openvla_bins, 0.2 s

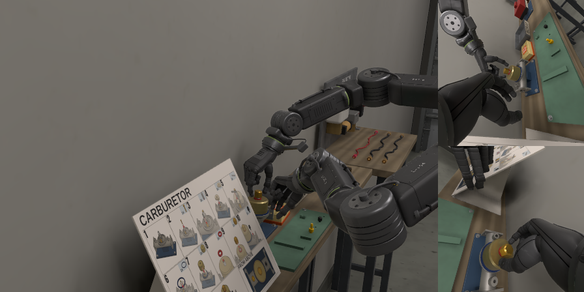R 106 123 1594, -4 96 29, -81 14 -56, 20, tips 13 17 105, 13 62 105, 5 36 62, -8 34 55, -18 32 49. L 144 157 1437, -50 82 30, 12 40 -91, 26, tips 12 -20 104, 20 -59 105, 5 -59 105, -8 -34 55, -18 -33 50. Base. Camera 661, 5 -96 -27

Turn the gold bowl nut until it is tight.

128 128 128 130 75 114 57 128 130 128 128 127 128 128 128 128 128 128 128 128 128 128 128 128 128 128 128 128 82 128 128 128 128 128 128 128 128 128 128 128 128 128 128 128 128 128 128
